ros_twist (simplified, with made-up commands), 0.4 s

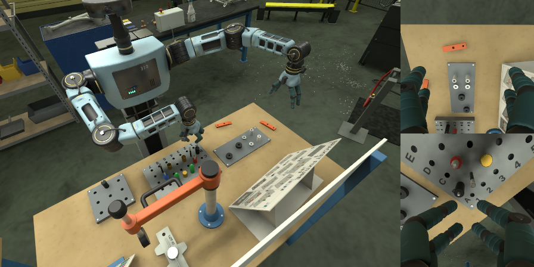R 371 113 137, -11 13 -99, -75 -66 0, 26, tips 19 -21 130, 19 21 131, -19 14 129, -19 -15 129. L 496 552 250, 0 0 -100, 100 0 0, 112, tips 19 66 131, 19 -66 131, -19 -66 131, -19 66 131. Base. Camera 939 -170 862, -58 33 -74, 54 84 -5

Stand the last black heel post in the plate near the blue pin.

right_twist: {linear: {x: -0.044, y: -0.230, z: 0.005}, angular: {x: 0.00, y: 0.01, z: 0.34}}
right_gripper: {position: 0.028}
right_thumb: {thumb_x: 0.000, thumb_y: 0.000, thumb_z: 0.000}
right_index: {index_x: 0.000, index_y: 0.000, index_z: 0.000}
right_middle: {middle_x: 0.000, middle_y: 0.003, middle_z: 0.001}
right_ring: {ring_x: 0.000, ring_y: -0.003, ring_z: 0.001}
left_twist: {linear: {x: 0.001, y: -0.001, z: 0.000}, angular: {x: 0.00, y: 0.00, z: 0.00}}
left_gripper: {position: 0.112}
left_thumb: {thumb_x: 0.000, thumb_y: 0.000, thumb_z: 0.000}
left_index: {index_x: 0.000, index_y: 0.000, index_z: 0.000}
left_middle: {middle_x: 0.000, middle_y: 0.000, middle_z: 0.000}
left_ring: {ring_x: 0.000, ring_y: 0.000, ring_z: 0.000}
cmd_vel: {linear: {x: 0.000, y: 0.000}, angular: {z: 0.000}}
